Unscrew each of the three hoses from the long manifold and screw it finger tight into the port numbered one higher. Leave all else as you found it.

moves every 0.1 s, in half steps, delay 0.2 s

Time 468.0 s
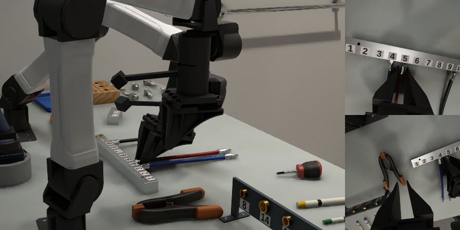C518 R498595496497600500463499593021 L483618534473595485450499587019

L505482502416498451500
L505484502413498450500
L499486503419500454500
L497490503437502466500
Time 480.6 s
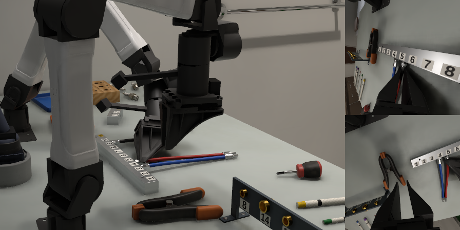C518 R498595496497600500463499593021 L484617534507566425464572560010

L490510502569500540500
L490506502546500526510
L492496501518500512509
L496486500496500500500
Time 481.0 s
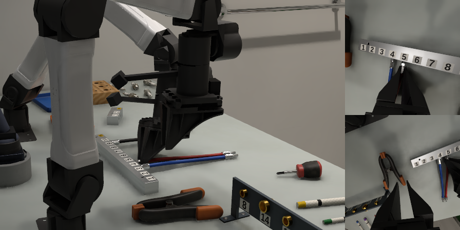C518 R498595496497600500463499593021 L484618534487592462452528583010

L501488497466500482500
L501488497437500466500
L502488504417500455500
L507486506414500452500
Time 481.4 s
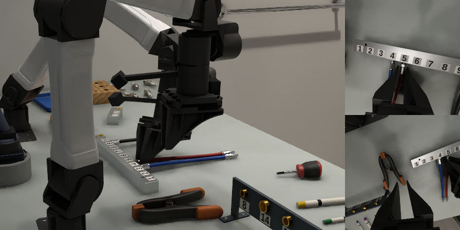C518 R498595496497600500463499593021 L484617534486592463451526584019

L504486505432500459500
L500486504456502473487
hold
L499490503489500494500
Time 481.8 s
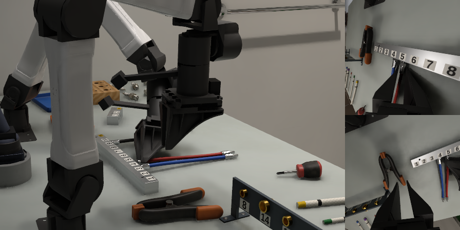C518 R498595496497600500463499593021 L484617534506568427463570561019

hold
L497490503497500497500
hold
hold
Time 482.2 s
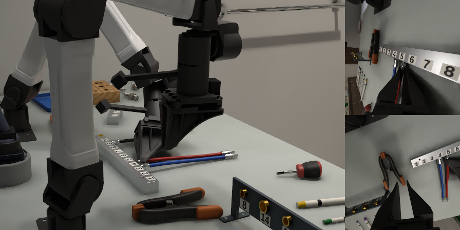C518 R498595496497600500463499593021 L485617535509560421467577555010

L499502503503500501500
L502512504513500505500
L503516503537500519500
L505518507562500532500
L506518508579500542500
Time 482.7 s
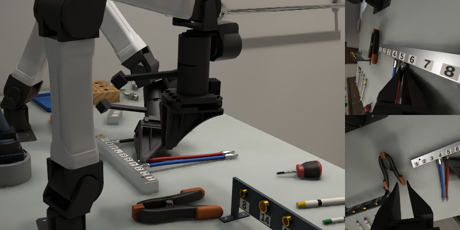C518 R498595496497600500463499593021 L484617534508563422466575557010

L508516509586500543500
L509512511589500545500
L511508515585500542500
L510506513568502532500
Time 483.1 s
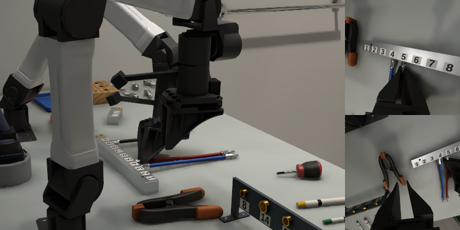C518 R498595496497600500463499593021 L484618534488588455452535581010

L501504508544502520500
hold
L496504500509500507500
L497506497
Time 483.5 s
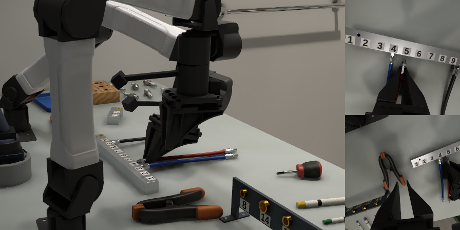C518 R498595496497600500463499593021 L486618536472595488450497586010

hold
hold
hold
L500504504503500501500
